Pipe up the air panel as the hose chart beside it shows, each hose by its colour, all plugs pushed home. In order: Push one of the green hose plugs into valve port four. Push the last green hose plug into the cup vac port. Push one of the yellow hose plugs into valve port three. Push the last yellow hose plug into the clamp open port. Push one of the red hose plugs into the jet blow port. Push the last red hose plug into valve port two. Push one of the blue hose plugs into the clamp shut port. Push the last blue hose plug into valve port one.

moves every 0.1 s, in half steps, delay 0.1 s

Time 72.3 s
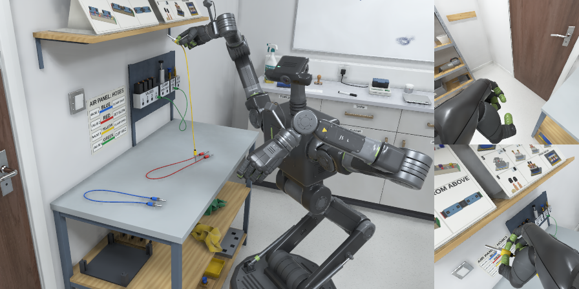C523 R462558632417550477473500596002t518534607i520557609m507545562r489543556l478542551e526568686 L527628492463588531565500576013t517473606i517433607m506456574r490460566l478461559e634610478

hold
hold
hold
hold
hold
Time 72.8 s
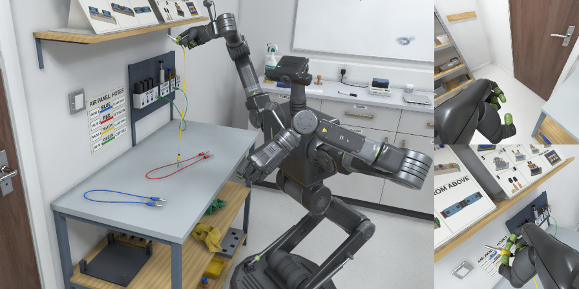C523 R462558632417550477473500596002t518534607i520557609m507545562r489543556l478542551e526568686 L527628492463588531565500576013t517473606i517433607m506456574r490460566l478461559e634610478

hold
hold
R499500510
R497500518500502500500t502507496
R498500532500506500500
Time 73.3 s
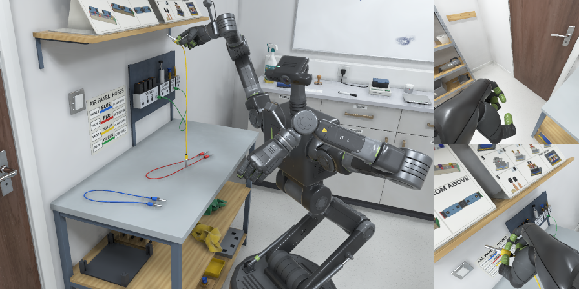C523 R461558633416550477473500596002t518534607i520557609m507545562r489543556l478542551e526568687 L527628492463588531565500576013t517473606i517433607m506456574r490460566l478461559e634610478

R497500543500508500500
R498502549500508500500
R497502551500508500500
R497502551500508500500e512512526
R497502551500508500500e521508524
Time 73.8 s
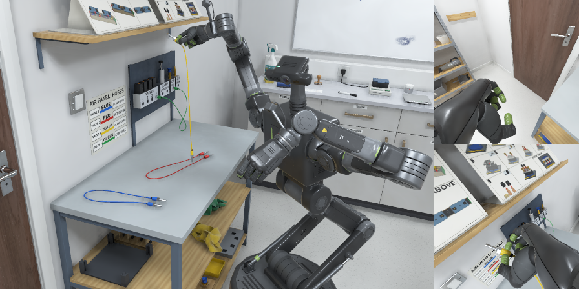C523 R461558644415550482479500598002t519534606i520557609m507545562r489543556l478542551e528571693 L527628492463588531565500576013t517473606i517433607m506456574r490460566l478461559e634610478

R498502549500508500500e519508523
R498500549500508500500
R497500551500510500500
R497502551500510500500e515512522
R497502551500508500500e524508521
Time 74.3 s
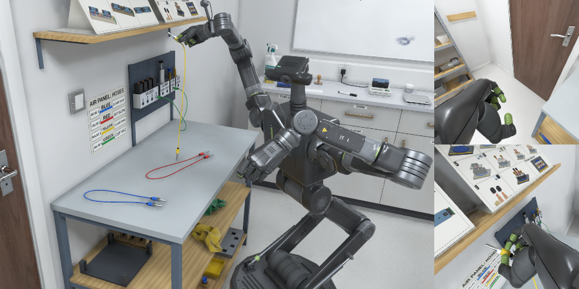C523 R460559656414550488486500599002t519534606i520557609m507545562r489543556l478542551e531574699 L527628492463588531565500576013t517473606i517433607m506456574r490460566l478461559e634610478

R498502549500508500500e524508521
R499512545500510498500e520506518
R498532539501512494500e519506515
R498562532503514488500e514510516
R497588526504514483500e515508512
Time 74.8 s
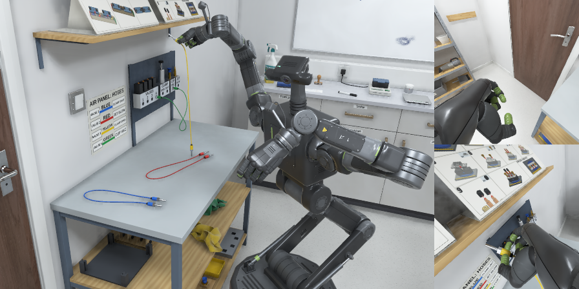C523 R459565666415552496494499600002t519534606i520557609m507545562r489543556l478542551e536576703 L527628492463588531565500576013t517473606i517433607m506456574r490460566l478461559e634610478

R497608528507516479500t501507497i500492495e511508513
R499612535508518477500t501508496i501491494e514504510
R499614543506520477500t501509496i501490494e507508512
R498610549504520476500t501510496i502490494e511504507
R494610554504520476500e502508509
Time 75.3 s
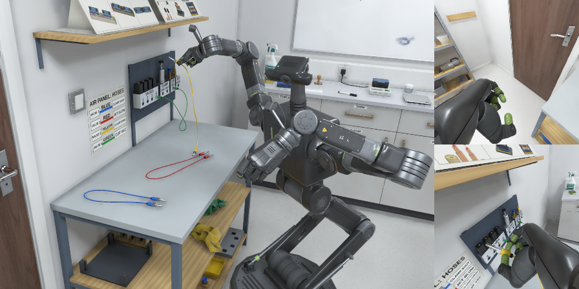C523 R459592676425566510508494599002t519534606i518556608m507545562r489543556l478542551e538578706 L527628492463588531565500576013t517473606i517433607m506456574r490460566l478461559e634610478

R491606558504518476500e493514511
R488604561502520476500e490508506
R483600566502520476500e485508502
R478598569502520476500e474512504
R471596571500520475500e463520507
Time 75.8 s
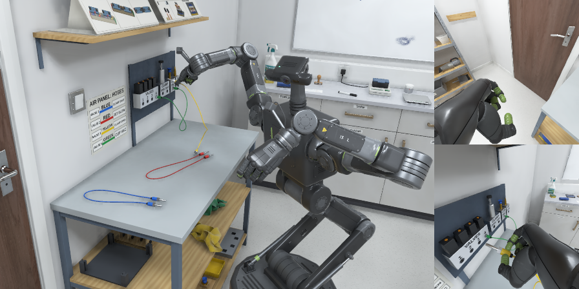C523 R456617691442578523522488597002t519534607i518557608m507545562r489543556l478542551e535581707 L527628492463588531565500576013t517473606i517433607m506456574r490460566l478461559e634610478

R463592571500520477500e459506492
R456586573500520477500e451504483
R448576567501518482500e442512483
R443566560500514485500
R442550549500508492500
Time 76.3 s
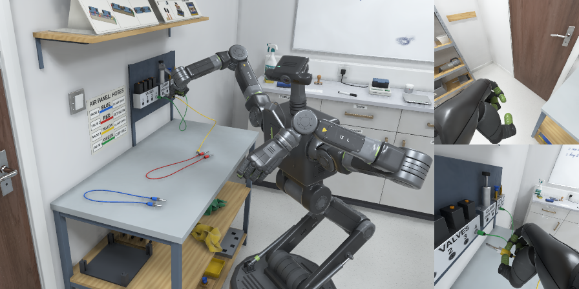C523 R446637707460587530534483593002t519534607i518557608m507545562r489543556l478542551e523584705 L527628492463588531565500576013t517473606i517433607m506456574r490460566l478461559e634610478

R446536540
R459518524
R474508512500500500500
R487500503t501508496i502491495
Rt500505498i501494497
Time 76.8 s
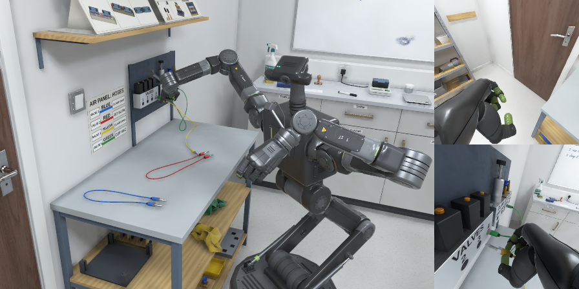C523 R437643713463588531535483592002t519534607i518557608m507545562r489543556l478542551e516588704 L527628492463588531565500576013t517473606i517433607m506456574r490460566l478461559e634610478

Rt500504498i501495497
Rm500500501
R502498500
hold
hold
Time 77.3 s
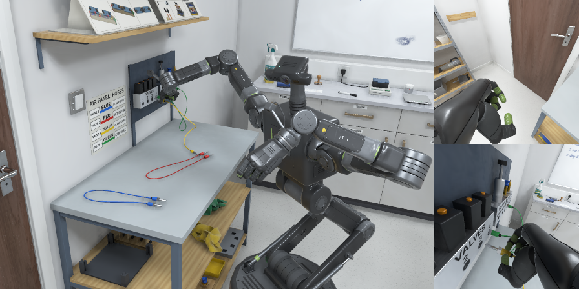C523 R436643713462587531535483592002t519534607i518557608m507545563r489543556l478542551e516588704 L527628492463588531565500576013t517473606i517433607m506456574r490460566l478461559e634610478

Rt500505498i501494497
Rm500500499
hold
hold
Ri501494496
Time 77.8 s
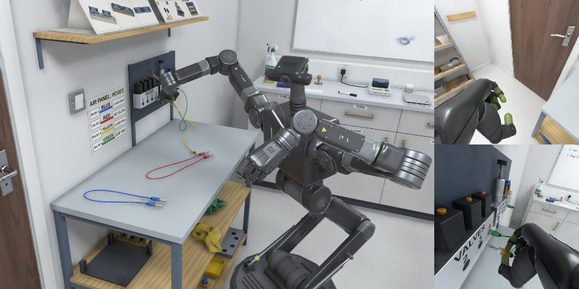C523 R436643713462587531535483592002t518534607i518557608m507545562r489543556l478542551e516588704 L527628492463588531565500576013t517473606i517433607m506456574r490460566l478461559e634610478

Rt500506497
R498498500499498496500i501493496
R494498500496494491500
R489496501497492489500
R484496504
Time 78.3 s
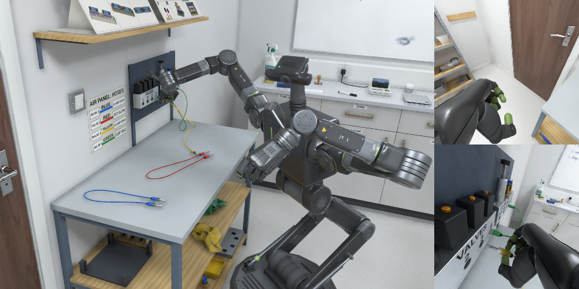C523 R435643713466590528531483593002t518534607i518557608m507545562r489543556l478542551e515588704 L527628492463588531565500576013t517473606i517433607m506456574r490460566l478461559e634610478

R482498508
R482498508
R486498505
hold
hold
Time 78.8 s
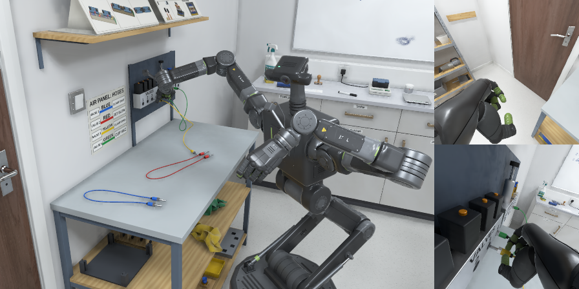C523 R432643714467590528530482594002t518534607i518557608m507545562r489543556l478542551e513589702 L527628492463588531565500576013t517473606i517433607m506456574r490460566l478461559e634610478

hold
hold
hold
hold
R502496499
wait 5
R500498498502498509500t500507496i502492495
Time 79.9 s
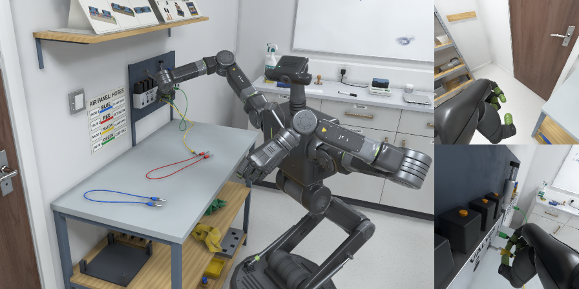C523 R432643714466590528530482594002t518534607i518557608m507545562r489543556l478542551e513589702 L527628492463588531565500576013t517473606i517433607m506456574r490460566l478461559e634610478

R498498500504496516500t500511494i502489493m500500501
R493498502
R486498507502498507500t501512494i503488493
R475498508i503487492
R469498509t502514493i503486491m500500499
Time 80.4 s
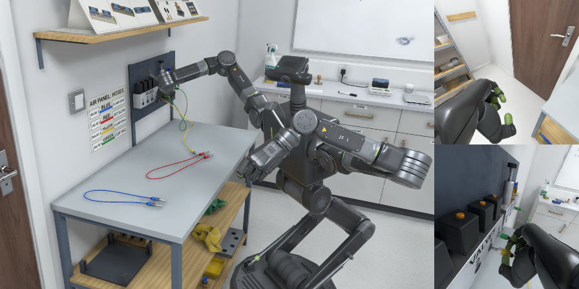C523 R430643715460587529530483594002t517534606i518557608m507545563r489543556l478542551e513590703 L527627492463588531565500576013t517473606i517433607m506456574r490460566l478461559e634610478

R468498510t502516492i504484490
R468498510t503517490i504483488
R475500508t504517491i504482488
hold
R489498503
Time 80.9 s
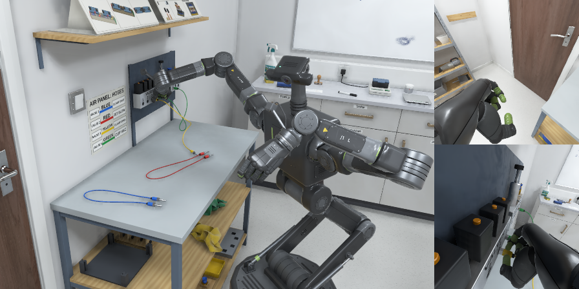C523 R426643716460587529530483594002t515534606i518557609m507545562r489543556l478542551e510591702 L527628492463588531565500576013t517473606i517433607m506456574r490460566l478461559e634610478

hold
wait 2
R496498501
R502498499t504513493i503486491
R504498499t501505498i501495497
Rt500499500i500501500
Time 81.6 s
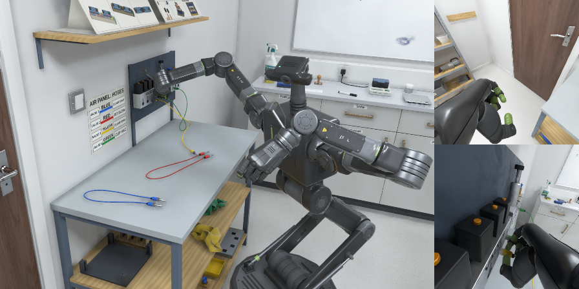C523 R426643716459586529530483594002t516534606i518557609m507545562r489543556l478542551e511591702 L527628492463588531565500576013t517473606i517433607m506456574r490460566l478461559e634610478

R502498499
Rt500497501i500502500
Rt500497501i500502500
Rt500494501i499507499m500499502r500499501l500499501
Rt500493501i499509499m500499506r500500503l500500503
Rt501496500i499507499r500499504l500499504
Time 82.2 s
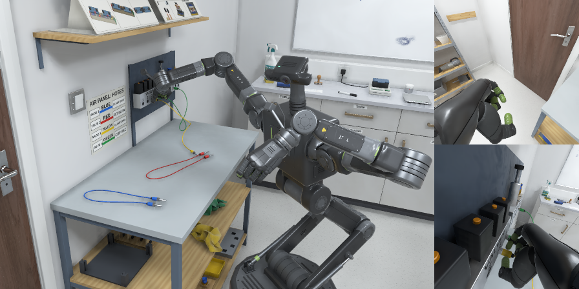C523 R426643716459587529530483594012t516527607i518565608m507544565r490543557l478541552e511591702 L527628492463588531565500576013t517473606i517433607m506456574r490460566l478461559e634610478

Rt501499499m500500506r501497505l501498506
R507492496i500500499m500500506r500498506
R519482490t501501499i500499500l501499502
R536466482i500499500m500499504l500500502e529476501
R552452474i500500501r500500502
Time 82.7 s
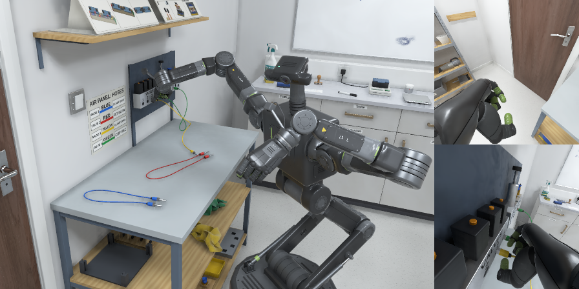C523 R429640715459587529530483594014t517527606i517567608m507544573r490540564l478540558e513589703 L526628492463588531565500576013t517473606i517433607m506456574r490460566l478461559e634610478

R561440470500496500500i500501500
R559434472500488500500l501500501
R553432478498472501500
R545430485496454501500
R542428490496438501500
